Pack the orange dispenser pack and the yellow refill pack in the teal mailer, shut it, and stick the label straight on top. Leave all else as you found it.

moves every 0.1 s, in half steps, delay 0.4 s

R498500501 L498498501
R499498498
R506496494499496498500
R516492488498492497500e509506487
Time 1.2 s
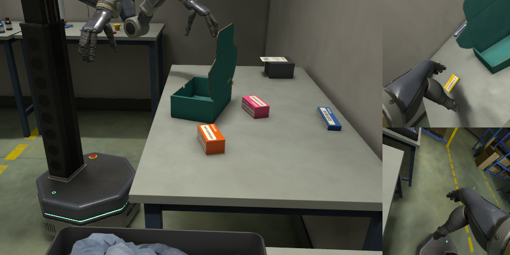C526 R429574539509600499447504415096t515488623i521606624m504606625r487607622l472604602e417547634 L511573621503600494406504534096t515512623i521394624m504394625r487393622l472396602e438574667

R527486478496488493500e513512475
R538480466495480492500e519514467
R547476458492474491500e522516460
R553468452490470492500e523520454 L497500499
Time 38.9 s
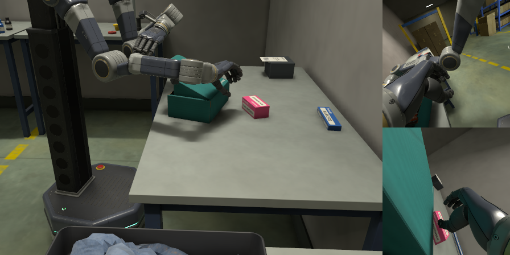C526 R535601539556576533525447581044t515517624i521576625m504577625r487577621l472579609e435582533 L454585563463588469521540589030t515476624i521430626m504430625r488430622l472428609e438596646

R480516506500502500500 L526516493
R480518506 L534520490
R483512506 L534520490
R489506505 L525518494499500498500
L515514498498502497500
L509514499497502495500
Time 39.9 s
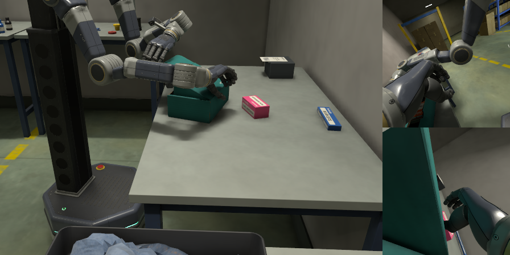C526 R531605540557576532526447581044t514518624i521576625m504577625r487577621l472579609e431586535 L464592560464588469524541588030t515476624i521430626m504430625r488430622l472428609e442594644

L518524495499498491500
Rt504499500 L525524491499498491500l495501501
Rt506499501 L534526490497498492500
Rt509500501 L542528488497496492500
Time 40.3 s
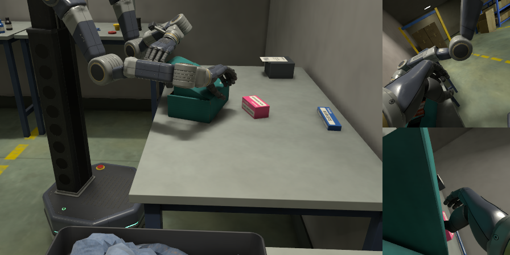C526 R531605540557576532525447581044t513518624i521576625m504577625r487577621l472579609e432586535 L465596559469589466527542587030t515476624i521430626m504430625r488430622l476427609e441595645

Rt513501501 L548526486498494494500l492501501
Rt517502501 L554522484501492497500l490501501
Rt519503501 L550518485l490501501
Rt515502501 L537512488501498502500l491500500
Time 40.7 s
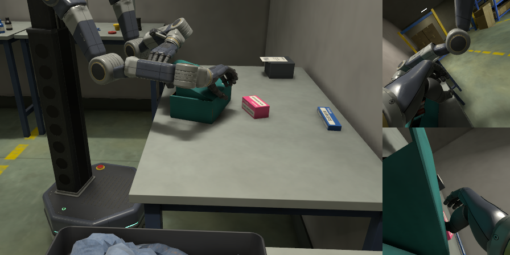C526 R532605539557576532524447581046t505516623i521576625m504577625r487577621l472579609e433585534 L469600557477590464532542585030t515476624i521430626m504430625r489429622l479427609e441595645

L530508491l492500500
Rt510501500 L517502494500498500500l492500499
R494504506t507500500 L506500498
L501498502l496500500
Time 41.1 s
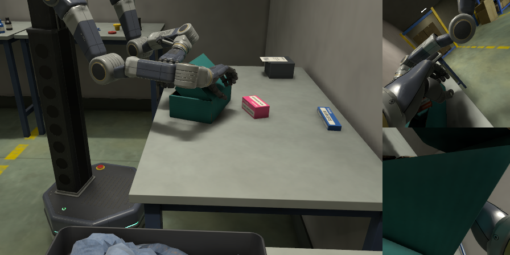C526 R532605539556576533524447581044t515517624i521576625m504577625r487577621l472579609e432585534 L479605554481591462532542585030t515476624i521430626m504430625r488430622l473429610e446593642

Rt504499500 Ll498500500
Rt503499500 Ll499500500
R494502506t502499500 Ll500501500
R493488507 L501500502496500493500l501500500
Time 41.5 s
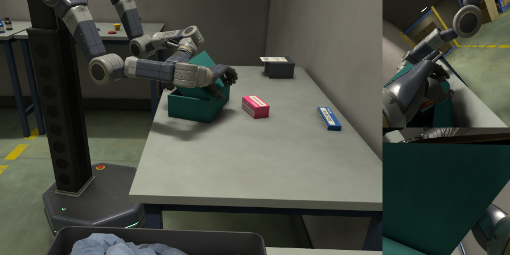C526 R531605539556576532525447581043t520519625i521576625m504577625r487577621l472579609e432585534 L482606553482591462532542585030t515476624i521430626m504430625r488430622l467429609e447592641

R488474510t502499499 L503504501493500485500
R478464514t501499499 L501506502494500483500
R467460516t499500499 L498506501494500483500l499500500
R460458516t499500500 L500506500495500484500l500500501
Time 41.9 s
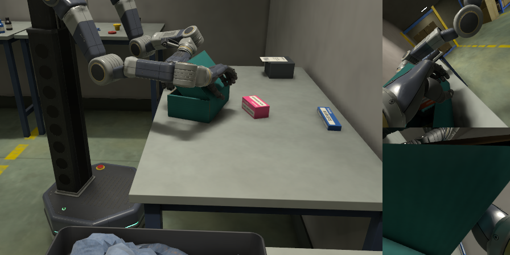C526 R531604540556576532525447581044t519517625i521576625m504577625r487577621l472579609e431586535 L482607553484591461533542585030t515476624i521430626m504430625r488430622l468430609e447592642

R459456517t499501500e475514502 L502506499494500487500l500500501
R461456517 L503506501496500490500l501500500
R465460515 L501504502
R468478513t501501500
